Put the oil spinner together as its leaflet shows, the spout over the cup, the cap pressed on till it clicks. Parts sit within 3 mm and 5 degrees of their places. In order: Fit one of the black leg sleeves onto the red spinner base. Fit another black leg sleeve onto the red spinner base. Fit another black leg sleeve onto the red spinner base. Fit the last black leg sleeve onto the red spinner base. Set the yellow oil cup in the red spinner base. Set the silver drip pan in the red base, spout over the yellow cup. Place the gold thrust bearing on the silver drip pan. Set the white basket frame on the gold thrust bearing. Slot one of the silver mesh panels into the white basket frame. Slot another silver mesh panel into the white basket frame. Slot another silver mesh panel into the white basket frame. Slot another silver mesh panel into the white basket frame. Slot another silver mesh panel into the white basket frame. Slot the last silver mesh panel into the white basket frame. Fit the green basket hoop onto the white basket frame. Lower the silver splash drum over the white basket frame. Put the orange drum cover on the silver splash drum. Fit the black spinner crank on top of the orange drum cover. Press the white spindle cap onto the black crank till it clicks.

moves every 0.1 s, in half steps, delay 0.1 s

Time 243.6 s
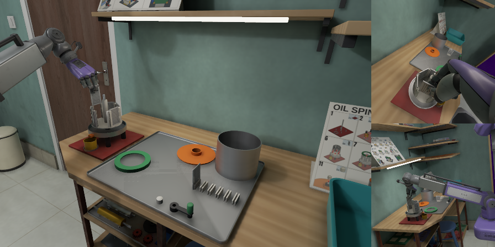C523 R404564482509595530588507453000t515539622i521553620m505553621r491531578l482532570e367524455

R501504498
R501498498
hold
hold
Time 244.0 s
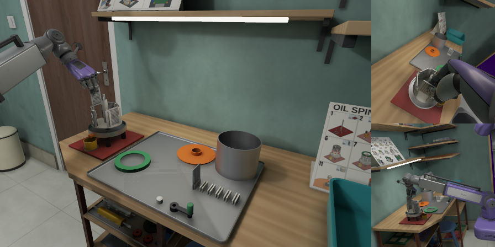C523 R404564482509595530588507453000t515539622i521553621m505553621r491531578l482532570e367525455

hold
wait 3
R501494498
R501490498499498502500
R502488501497498503500
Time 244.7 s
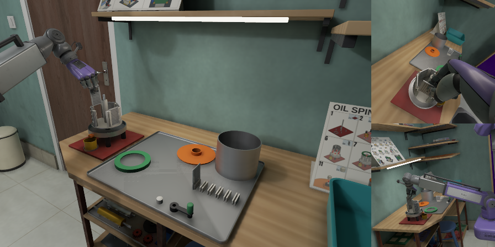C523 R404563482509595529588507453000t515539622i521553621m505553621r491531578l482532570e367524455

R504488501494500504500
hold
hold
hold
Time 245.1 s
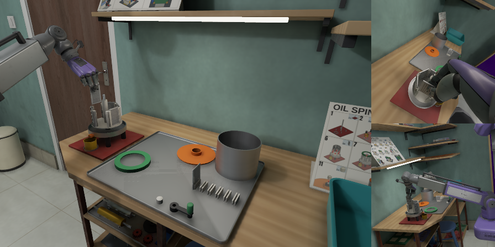C523 R405562483506596527588507453000t515539622i521553621m505553621r491531578l482532570e368522457

hold
R501502496501502498500
R501504496503502497500
R499506496
R499506496
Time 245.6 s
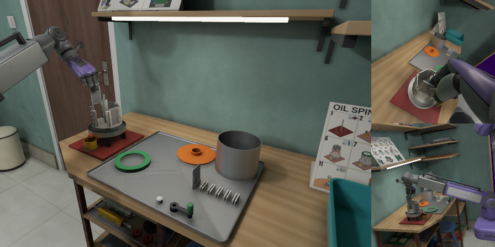C523 R405563482508596528588507452000t515539622i521553621m505553621r491531578l482532570e368523456

R501506498
R501504498
R501504498
hold
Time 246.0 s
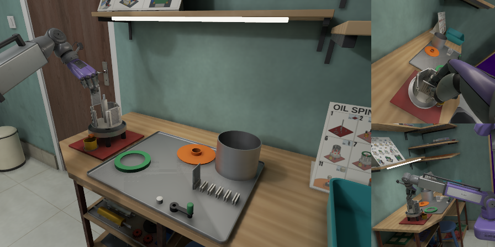C523 R405564482508596528588507452000t515539622i521553621m505553621r491531578l482532570e368524456

R501498498
R501496496t500501501i501501500m498500501
Ri501502500
Rt500502501i501504501m498499501
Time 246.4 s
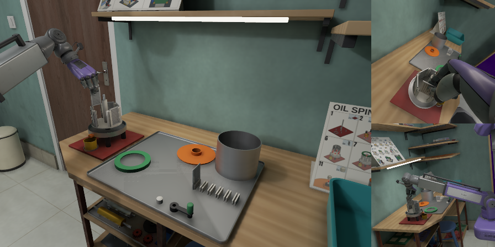C523 R405564482508596528588507452001t515539623i521555621m503555623r491531578l482532570e368524456

Rt500504499i500504501m499497500
Rt500505498i499500500m501496499
R501498498t501505497i499496499m502496497
hold
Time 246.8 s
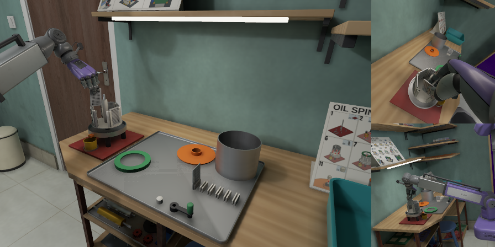C523 R405564482508596528588507452000t515540622i521557622m504553622r491531578l482532570e368524456

Rt500500499i500496499m501501499
R501496496i500494498
R501492496t499502499m500502500
R501488496503498499500t500504499
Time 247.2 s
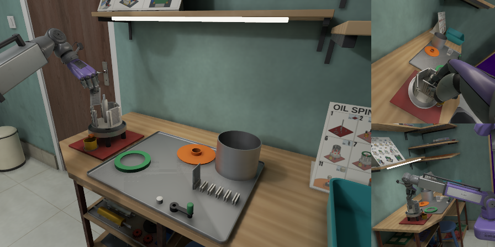C523 R405563482508596528588507452001t515538622i521553620m504555622r491531578l482532570e368524456

R499488496505492498500t500506499i500497499
R499490496509484499500t501508499i500498500m500497500
R500494494513476498500
R500496494518474498500
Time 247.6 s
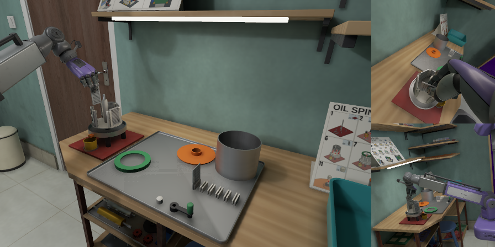C523 R404562482506594534592508461000t515540623i522554621m504555623r491531578l482532570e368523451

R498498493516474497500
R499498496512480496500
R501498496507488498500
hold
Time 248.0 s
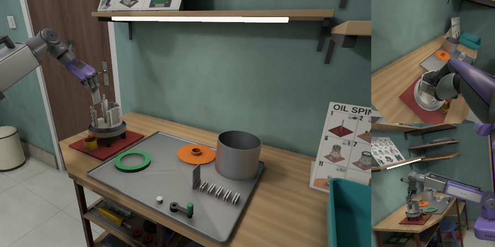C523 R404562482503591542596508474000t515540623i521554621m504555623r491531578l482532570e368525443

hold
R501496498499506502500
R501496498497514503500
R501496498495524507500
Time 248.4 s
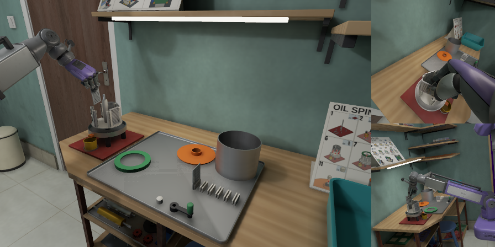C523 R404561482503591541595510471000t515540623i521554621m504555623r491531578l482532570e368525444

R501498498493530508500
R501498498494528506500
R501498498494520504500
R501498498497510503500
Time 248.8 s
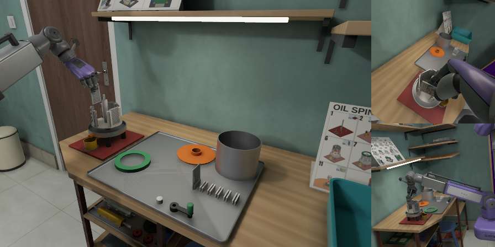C523 R404561482506593537588512455000t515540623i521554621m504555623r491531578l482532570e368523451

hold
hold
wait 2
R501502498500502500500
R501506498
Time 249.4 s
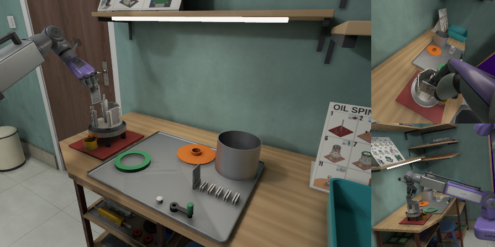C523 R404562482506593536587512453000t515540623i521554621m504555623r491531578l482532570e368523452

R499508497
R499506497499500502500
R501504498
R503504497
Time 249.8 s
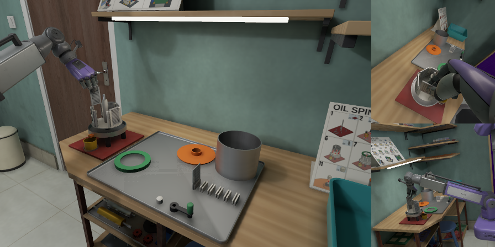C523 R404563482506593536587513452000t515540623i521554621m504555623r491531578l482532570e368524452

R501504496
R501498498
Rt500501498i499500500m500498498
Rt500501496i499501500m500497497
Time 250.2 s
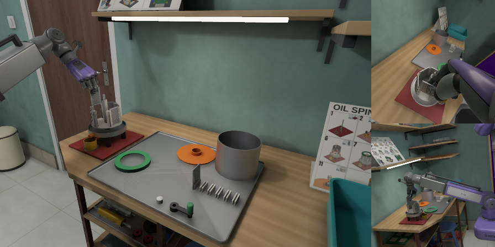C523 R404564482506593536587513452000t515538623i521554621m504554622r491531578l482532570e368524452

Rt500502495i499503501m500496497
Rt500504496i499504501
Rt500506498i500504501
Rt500506500i501502500m500499501
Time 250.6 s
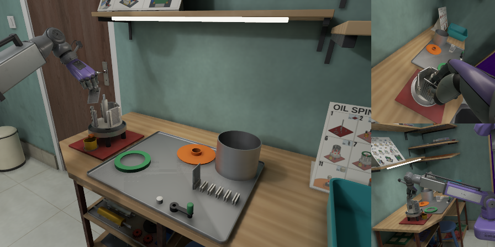C523 R404564482506593536587513452001t515540619i520558622m504552620r491531578l482532570e368524452

R499496497499498496500
R499492497500496489500
R499492497498490480500
R499492497497486473500
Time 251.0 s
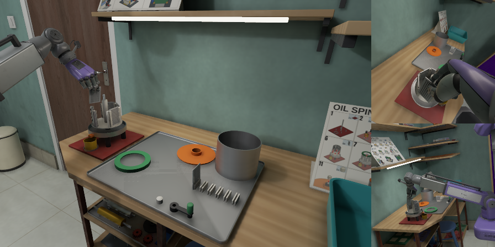C523 R404563482512593535590504456000t515541621i521560622m504553622r491531578l482532570e366525451

R497494497496484469500
R497496497497486471500
R499498497498490480500
hold
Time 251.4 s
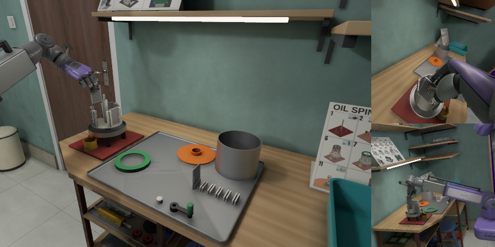C523 R404562482525591534593488464000t515541621i521560622m504553622r491531578l482532570e360530449

hold
hold
R501498498497496497500
R501498498492492497500
R498498499485486495500
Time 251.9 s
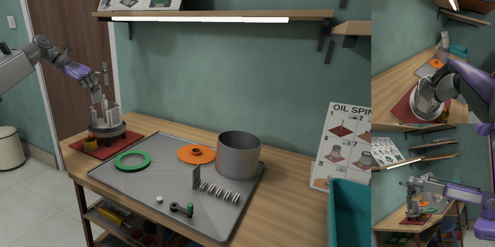C523 R404562482525591534593487466000t515541621i521560622m504553622r491531578l482532570e359531449

R497498501480482495500
R497498501482482496500
R500498500488488498500
R501498498494494498500
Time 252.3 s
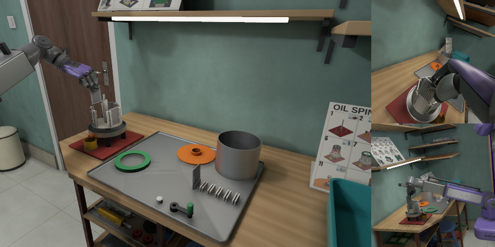C523 R403562483525593526596481478000t515541621i521560622m504553622r491531578l482532570e358531449

hold
hold
R501498496
R501500496498498499500
R501504496
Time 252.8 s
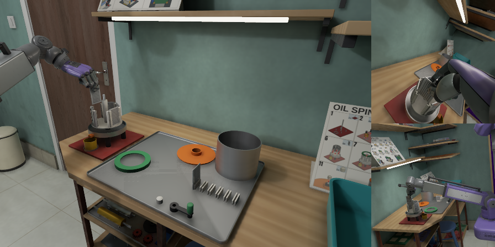C523 R403562482525594524596480480000t515541621i521560622m504553622r491531578l482532570e358531449

R501506498
R501506498
R501506498
R501506496
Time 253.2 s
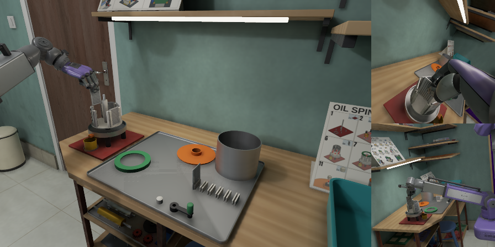C523 R403564482525594524596479481000t515541621i521560622m504553622r491531578l482532570e358532449

R501504496
R501502496
hold
hold
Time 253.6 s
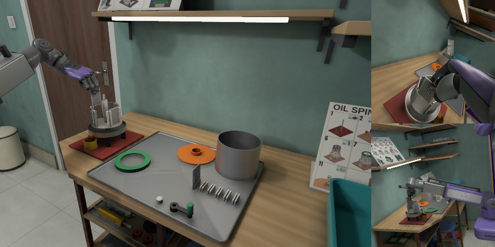C523 R403565482525594524596479481000t515541621i521560622m504553622r491531578l482532570e358533449

hold
R501510498
R501526498
R501546498499502502500
R501558496
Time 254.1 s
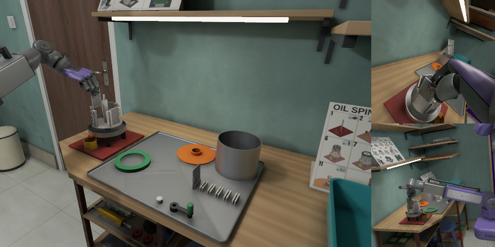C523 R403570482525594523596479481000t515541621i521560622m504553622r491531578l482532570e358537449

R501560496
R501552496
R501534498
R501518498
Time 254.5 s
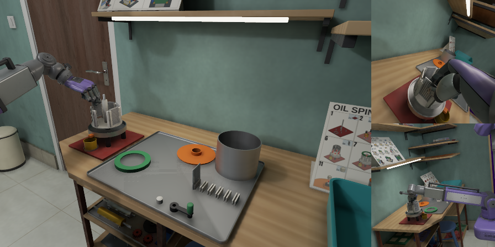C523 R403580482525594523596480481000t515541621i521560622m504553622r491531578l482532570e358546449

R501506498
hold
hold
Rt498490501i500502500m500506500
Rt497481501i500503500m500508500
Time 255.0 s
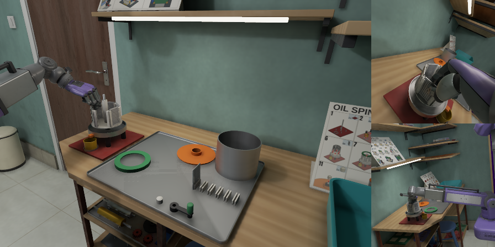C523 R403581482525594523596480481001t515541621i521560622m504554622r491531578l482532570e358547449

Rt496477501m500508500
Rt499495500i500499500m500503500
Rt501507500i500494499m500500501
Rt501511500
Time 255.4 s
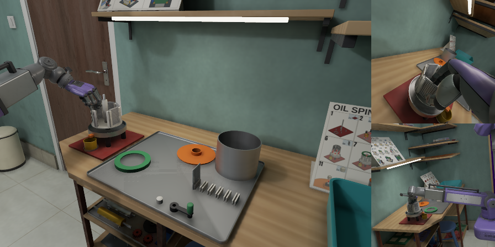C523 R403581482524594523596480481019t513526622i521560622m504561622r491531578l482532570e358547449

Rt501507500
Ri499493499m500499500
hold
Rt500501500i499493498
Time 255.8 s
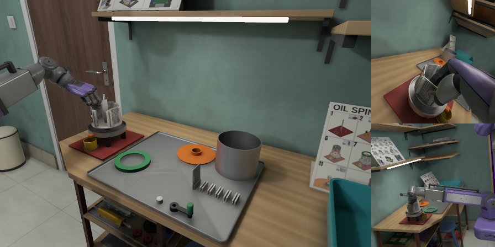C523 R404581482525594523596480481010t513533622i521556621m504560623r491531578l482532570e358547449

Ri500496499
Ri500501500
Ri501506501
Ri500510502
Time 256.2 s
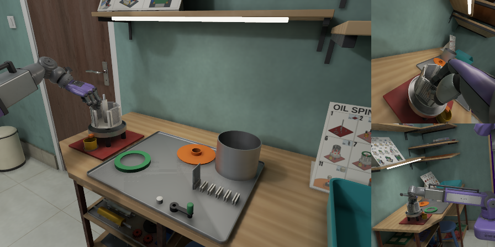C523 R403581482524594523596480481010t513534622i521558622m504560623r491531578l482532570e358547449

Ri499511502
Ri500503501
Ri500497500
Ri501495499
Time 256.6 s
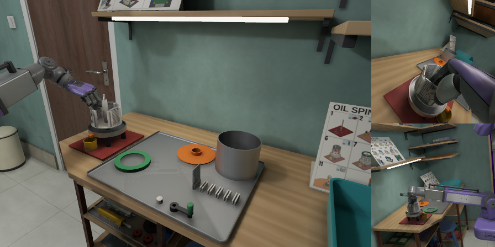C523 R403581482524594523596480481014t513534622i520564623m504560623r491531578l482532570e358547449

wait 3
Ri500499500
hold
hold
R501494496i500501500
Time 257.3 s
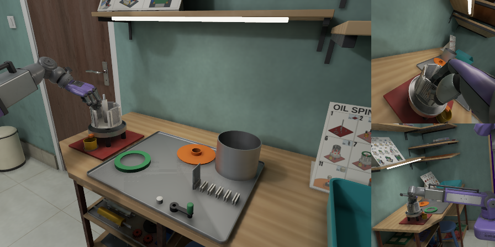C523 R403581482524594523596480481012t513534622i521560622m504560623r491531578l482532570e358547449

R501486496
R501470496
R501454496i500499500
R505432493500502500500
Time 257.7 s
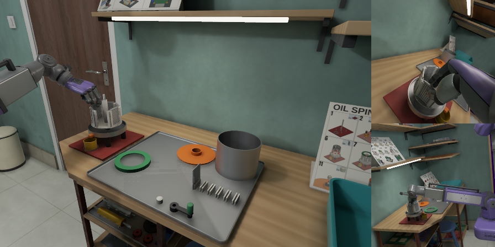C523 R404575482524594523596480481012t513534622i521561622m504560623r491531578l482532570e358543449

R512418485
R526418469501504503500i500501500
R541430449501506504500
R560460432502510507500
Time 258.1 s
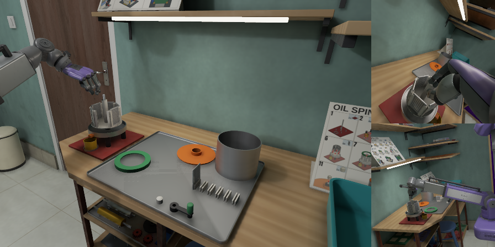C523 R408561477523594523596482478012t513534622i521561622m504560623r491531578l482532570e363529445

R574490422502510507500i500499500
R584512418502510507500
R588522419500510506500i500500501
R591526424500510506500
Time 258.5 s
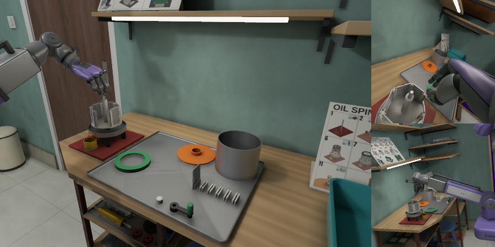C523 R423562462520595522595487471012t513534622i521561622m504560623r491531578l482532570e376529434

R591528428501510504500
R593528429502510505500
R593528429502508505500
R593526429501508504500
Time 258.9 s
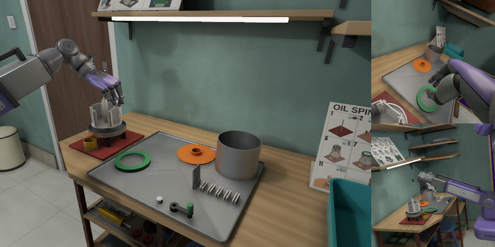C523 R444569446517596522593492465012t513534622i521562623m504560623r491531578l482532570e393533423

R595526430501508504500
R594526432501508504500
R594526432501508503500
R593526429501508503500
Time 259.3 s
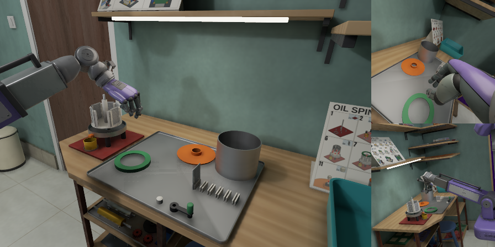C523 R462574433515596522592495460012t513534622i521562623m504560623r491531578l482532570e409536413

R593526429503508503500
R595524430502508505500
R595522430501508504500
R594522432501508503500
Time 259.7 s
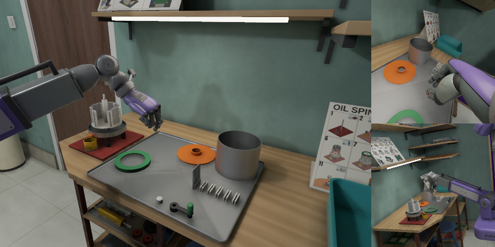C523 R481579419512597523590499456012t513534622i521562623m504560623r491531578l482532570e427539404

R595524430501508503500
R592524431501506503500
R589526436501506503500
R580528441501506503500
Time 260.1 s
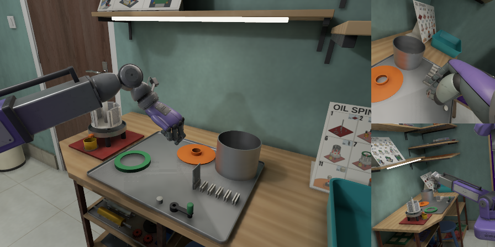C523 R497584407511597524588502453012t513534622i521562623m504560623r491531578l482532570e444542394

R569530450501506503500
R553534459
R536534470500504500500
R521528484
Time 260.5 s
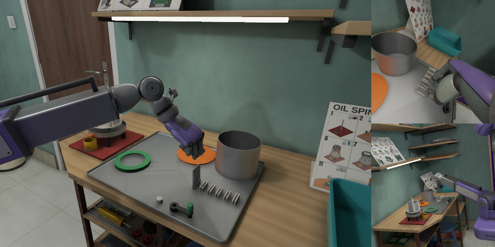C523 R508591399510597524587504450012t513534622i521562623m504560623r491531578l482532570e455547388

R510520491
R503508497
hold
hold
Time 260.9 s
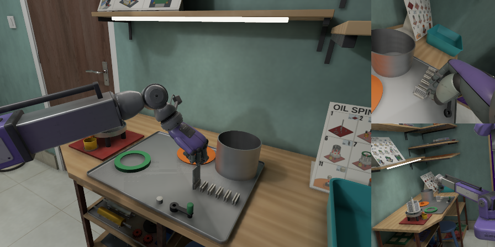C523 R510594398510597524586503449012t513534622i521562623m504560623r491531578l482532570e456550387

hold
hold
R497498501
hold
hold
R498498499
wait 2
R500506500
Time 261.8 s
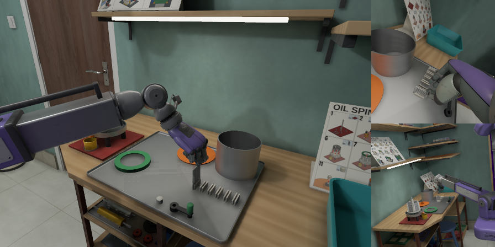C523 R510594398510597524586503449012t513534622i521562623m504560623r491531578l482532570e456550387

R501516503500498500500
R504528506502496501500
R507536509502494501500
R508536507
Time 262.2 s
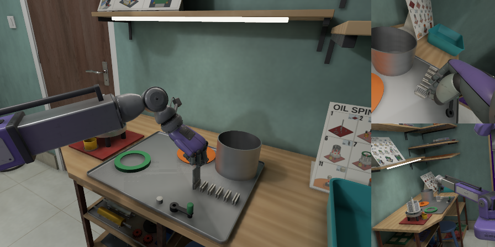C523 R510598399509597524587504451012t513534622i521562623m504560623r491531578l482532570e457554388

R506532506
R501524504
R499514502
hold
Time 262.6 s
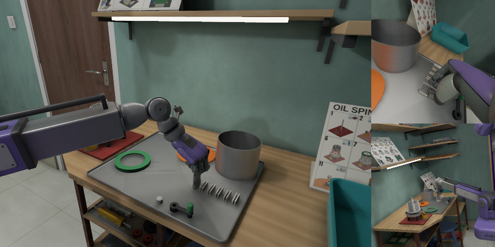C523 R511604401509596525588504452012t513534622i521562623m504560623r491531578l482532570e458559388

hold
hold
hold
Rt501506500i500492498m500493499
hold
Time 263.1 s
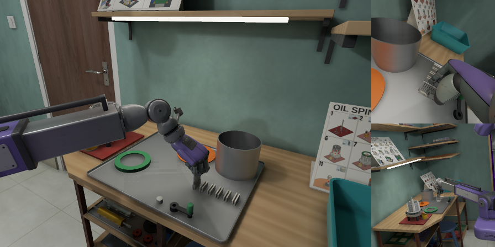C523 R511604401509596525588504452011t513534622i521561623m504560623r491531578l482532570e458559388

hold
Rt500503500
Rt500504499i500498499
Rt501506499i499496499m501498499
Rt501507498i499493498m501498498
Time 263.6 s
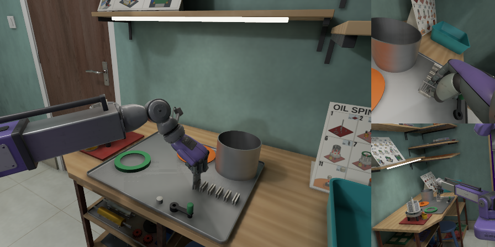C523 R511604401509596525588504452000t514539622i521554621m504554622r491531578l482532570e458559388

Rt501507498m501497498
Rt501508497i500491497m500496497
Rt502509496i500494498
hold
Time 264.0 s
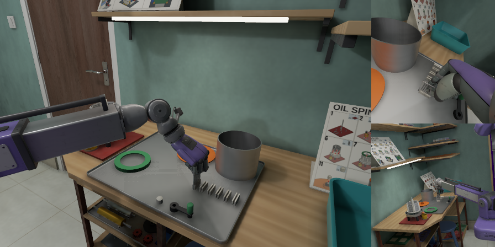C523 R511604401509596525588504452000t514539623i521552620m505553621r491531578l482532570e458559388

hold
hold
R500492500
R498486499
R498480499
